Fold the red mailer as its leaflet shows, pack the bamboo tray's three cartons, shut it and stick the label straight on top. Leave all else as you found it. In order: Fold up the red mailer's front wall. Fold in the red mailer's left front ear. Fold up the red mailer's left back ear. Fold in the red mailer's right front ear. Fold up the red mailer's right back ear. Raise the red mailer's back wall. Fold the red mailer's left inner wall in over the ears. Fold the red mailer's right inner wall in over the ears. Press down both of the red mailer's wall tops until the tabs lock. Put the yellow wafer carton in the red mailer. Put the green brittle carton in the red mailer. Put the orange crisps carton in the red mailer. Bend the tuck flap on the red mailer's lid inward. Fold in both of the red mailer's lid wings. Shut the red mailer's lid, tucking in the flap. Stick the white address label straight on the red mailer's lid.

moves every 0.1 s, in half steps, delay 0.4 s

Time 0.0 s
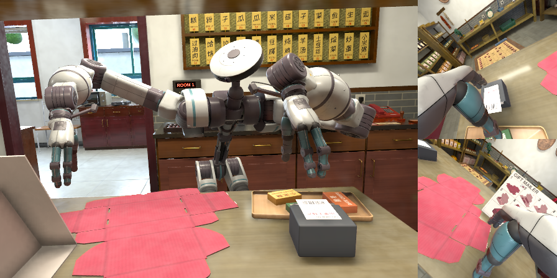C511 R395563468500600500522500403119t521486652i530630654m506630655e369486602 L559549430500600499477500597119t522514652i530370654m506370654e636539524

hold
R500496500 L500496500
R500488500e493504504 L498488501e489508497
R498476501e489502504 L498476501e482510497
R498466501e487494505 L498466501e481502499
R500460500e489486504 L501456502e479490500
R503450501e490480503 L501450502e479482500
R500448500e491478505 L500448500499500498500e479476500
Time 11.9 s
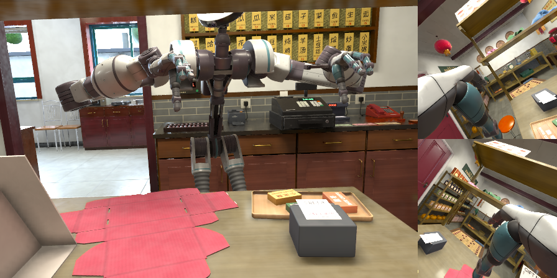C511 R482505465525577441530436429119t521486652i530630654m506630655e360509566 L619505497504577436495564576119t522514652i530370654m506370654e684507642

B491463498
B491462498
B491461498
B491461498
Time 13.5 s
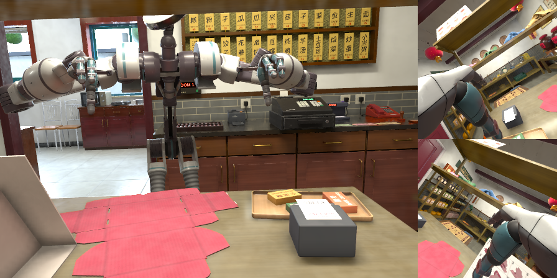C511 R415505467524577440529436429119t521486652i530630654m506630655e295509570 L552505496502577436497564576119t522514652i530370654m506370654e621507639

B494477498
B495480499
B496484499
B497487500
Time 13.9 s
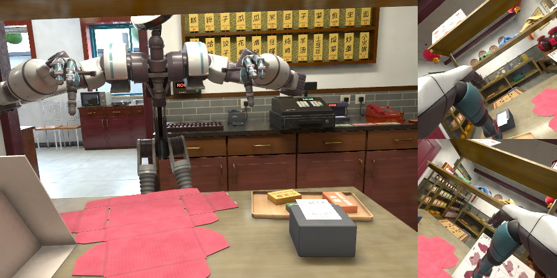C511 R402505467524577440529436429119t521486652i530630654m506630655e281509571 L540505496502577436497564577119t522514652i530370654m506370654e608507639

B498491499
B499494500
hold
hold
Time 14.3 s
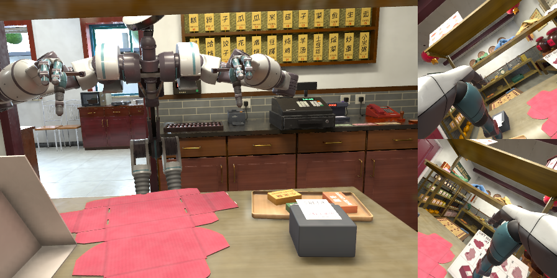C511 R391505467524577440528436429119t521486652i530630654m506630655e272509572 L529505496502577436498564577119t522514652i530370654m506370654e599507639

hold
E508499
E532496
E565491
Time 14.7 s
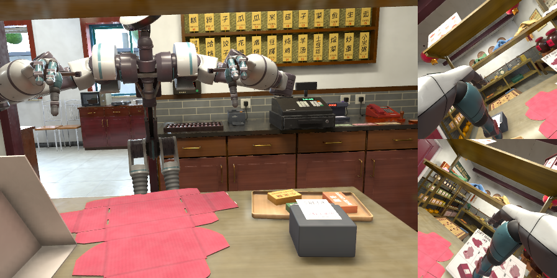C511 R388505467523577440528436429119t521486652i530630654m506630655e269509572 L526505495502577436498564577119t522514652i530370654m506370654e596507638

E598487
E620484
E624484
E610486
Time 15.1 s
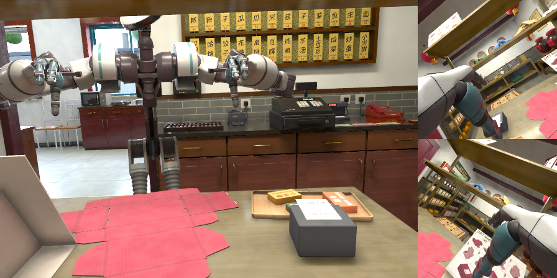C511 R389505467523577440528436429119t521486652i530630654m506630655e269509572 L526505495502577436497564577119t522514652i530370654m506370654e596507638

E579490
hold
hold
hold
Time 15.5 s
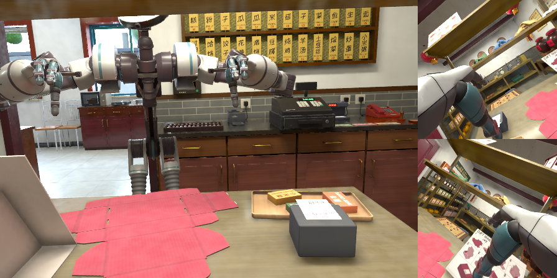C511 R389505467523577440528436429119t521486652i530630654m506630655e269509572 L526505495502577436498564577119t522514652i530370654m506370654e596507638

hold
hold
hold
hold
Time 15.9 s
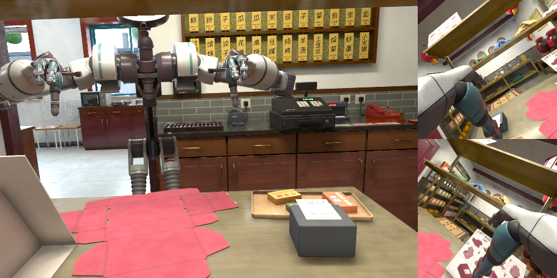C511 R389505467523577440528436429119t521486652i530630654m506630655e269509572 L526505495502577436498564577119t522514652i530370654m506370654e596507638

R509538496505492503500t500503501i500497501m500497500 L491532476504506499500t500497501i500503501m500503500
R518576493509486506500t500506501i500493501m500493500 L481566451511512498500t500494501i500507501m500507500
R523598488511484506500t500510501i500490501m500490500 L476586436513514499500t500490501i500510501m500510500
R523596488511482506500t500511501i500490500m500489500 L476580436511514498500t500489501i500510500m500511500
R522594490513482507500t500511500i500490500m500489500 L476580440511516498500t500489500i500510500m500511500
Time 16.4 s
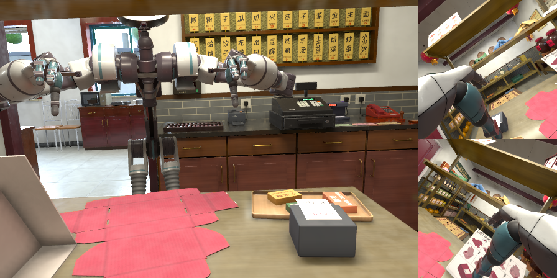C511 R389505467524577441529436429119t521486652i530630654m506630654e269509572 L526505495502577436498564577119t522514652i530370654m506370654e596507638

R522590494513482509500t500511500i500490500m500489500 L475578444511516498500t499489500i500510500m500511500
R522590494511482508500t500510500i500489500m500489500 L475578442511514498500t500490500i500511500m500511500e479530445
R522594492511482506500t500510500i500489500m500489500 L478580440513514499500t500490500i500511500m500511500
R522596490513484507500t500511500i500489500m500489500 L478580440513516499500t500489500i500511500m500511500
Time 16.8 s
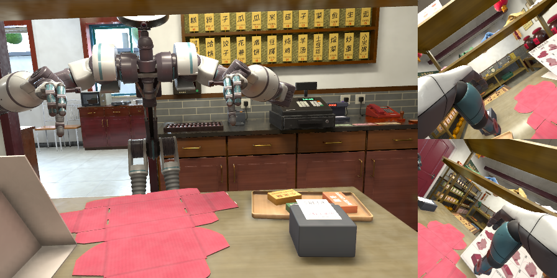C511 R394526466526583450541444428100t522498653i530618655m506619654e271514572 L521523483497582443507557582100t522502654i530382655m506381654e592518628

R522594490513484507500t500501500i500499500m500499500e519516477 L476580440511516498500t500491500i500504500m500505500
R522592490511482506500t500509499i500494499m500497499 L476580440511514498500t500498500i500504500m500505500
R522592492511482508500t500499500i500498500m500498500 L478578440511514498500t500498500
R522590494511484508500t500503500i500496500m500495500 L477582442511514498500i500503500m500501500
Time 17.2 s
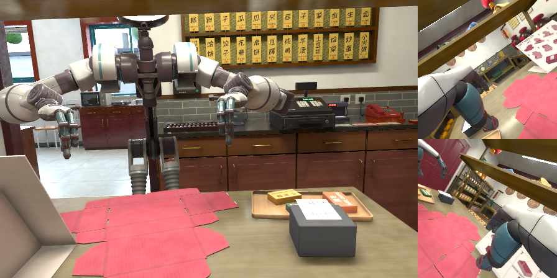C511 R398546465527588461553453430074t522510654i530604655m506605654e274519569 L516540471492587451517549585074t522490654i530396655m506395654e587525616

R518576491509486506500t500505500i500496500m500498500 L476580440511514498500t500489499i500508499m500504499
R511548494507492504500t501516498i500490499m500496499 L476580440513514499500t500499500i500501500m500501500
Rt500501500i500501500m500499500 L477572444511514498500i500499500
L486544467
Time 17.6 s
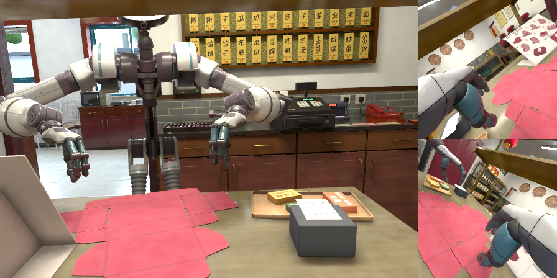C511 R403566464525593472564462434063t522516653i530599655m506601654e279523564 L510557458489591459527542587063t522484654i530401655m506401654e581530603

Lt500502500
Ri500502500 L502500502500500500500
hold
hold
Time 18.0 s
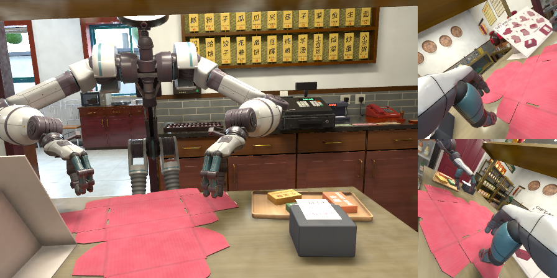C511 R405574463524594477568466435052t522523653i530594654m506598654e282526560 L505573446486594468537534586058t521481653i530403655m506402654e574532590

hold
hold
R500524500 L500520500
R502546500 L502542502
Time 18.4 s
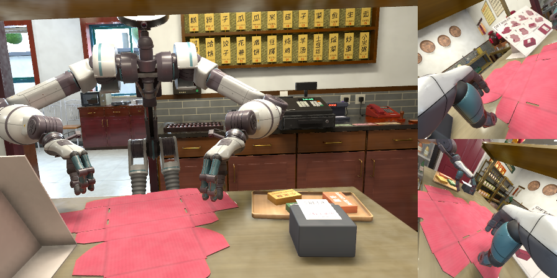C511 R405574463524594477568466435060t521518653i530598655m506598654e282526560 L505574446486594469537534586059t521482653i530402655m506402654e572533588

R502554500 L502552502e495514503
R500540498 L500538500
R500532498 L498530500
R502526498 L495526503
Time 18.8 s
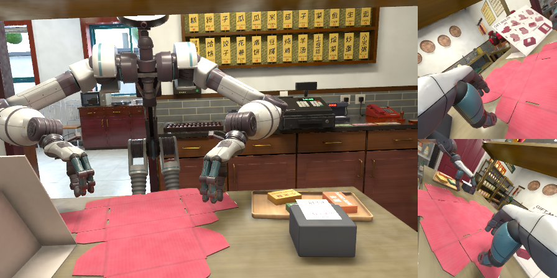C511 R405577463525594477568466435060t521518653i530598655m506598654e282526560 L505576446486594469537534586059t521482653i530402655m506402654e572533588

R509514496 L491514504
R513512495 L489514506
R519510498 L491514504
R519510506 L497512504t504504501
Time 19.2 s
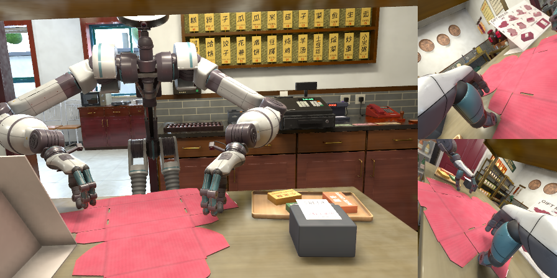C511 R405585463525594477568466435060t521518653i530598655m506598654e284530561 L505584446486594469537534586059t521482653i530402655m506402654e571536589

R520510521498500498500t503500500 L502512502t505505501
R520510533 L505512503t506507501
R517508536t505498501 L509512504t506508501
R514506533t505496501 L511510504t506510501
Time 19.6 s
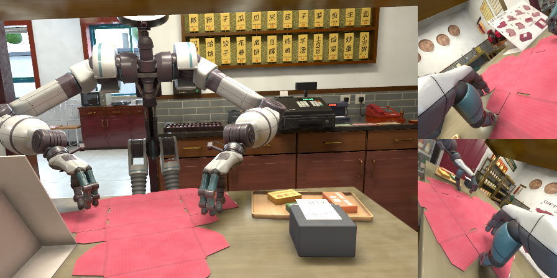C511 R408586463524594477569467435060t519518653i530598655m506598654e286532560 L504584448487594469537534586056t518478653i530402655m506402654e571537589

R505502526t506495501 L512506500t505512501
R498494518t507494501 L513498497t503513501
R496472507t506493501 L511476496t501514501
R498452502t502496500 L507456497t499512500
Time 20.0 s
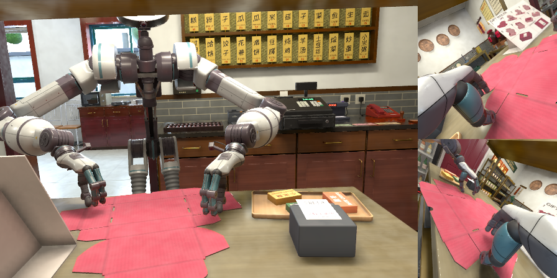C511 R411586468524594477569467436056t518522652i530598655m506598654e286535562 L505585448487594469537534586053t521476653i530402655m506402654e571537590

R500456500500498500500t498500500 L500452502t498503500
R504478499t496502500 L492468511498498500500t497495500
R515494495502494502500 L483484523496494501500t497493500
R524498491503488505500 L472490535494492501500t498494500
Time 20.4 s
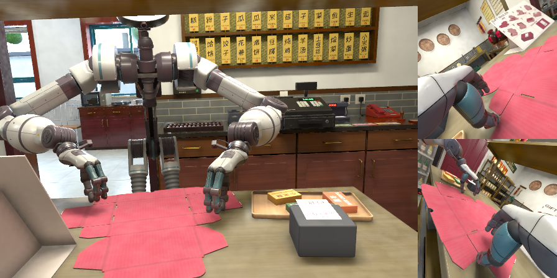C511 R411583472525594477568466436062t525516654i530598655m506598654e284534564 L508582448486594469537534587065t525488654i530402655m506402654e573535590

R537500487505482507500e526490452 L463496552492488500500
R544500485504480509500e536490444 L452496566489484502500
R553500482504476511500 L443498580487480502500
R557500481505472513500 L436496585485480501500
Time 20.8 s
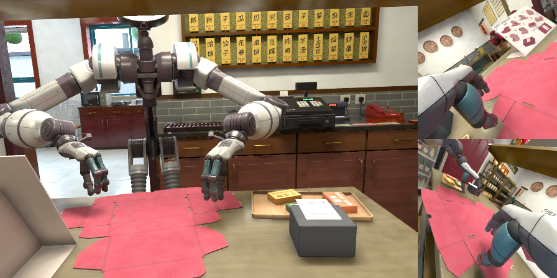C511 R413578472524594478571467438061t522517654i530598655m506598654e284531562 L505575451487593466534536587062t522485654i530402655m506402654e574534592

R561502480505470513500 L432500590485478501500e462584568
R564500478505470513500 L430500592485478501500
R564502476505470513500 L430502592484476501500
R564500478507470514500 L430502592484476501500
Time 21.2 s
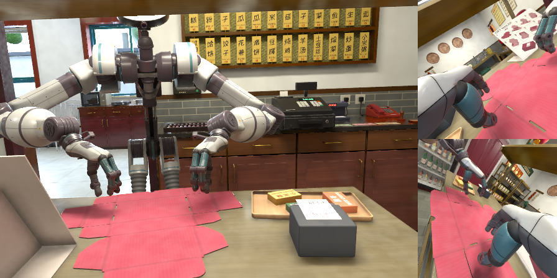C511 R422578468520597484582474449061t522517654i530598655m506598654e291530551 L495574465491590458523543587060t522483654i530402655m506402654e572545603

R561502480507472514500 L430504592485476501500e418586571
R561502480505472513500 L428502591485478501500e412580570
R564502478505472513500 L428504591485478501500e403578574
R561504480505474513500 L431508588487478502500e401570576
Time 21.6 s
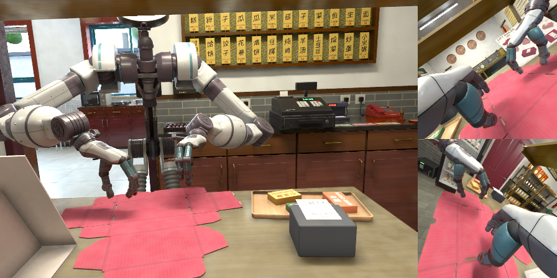C511 R434578465514599491592484466061t522517654i530598655m506598654e306530537 L483573481496585448511552585060t522483654i530402655m506402654e562563618

R540500486502482509500 L456502556492486500500e433542549
L481502521e472516519
L496504501e496502501
Le500500498
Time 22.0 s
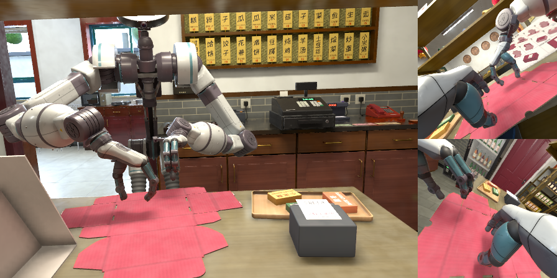C511 R448579460504600499599496488061t522517654i530598655m506598654e323530524 L467573502505578438494562578060t522483654i530402655m506402654e544580633

R500500500 L498502500500500500500
hold
hold
R500502500
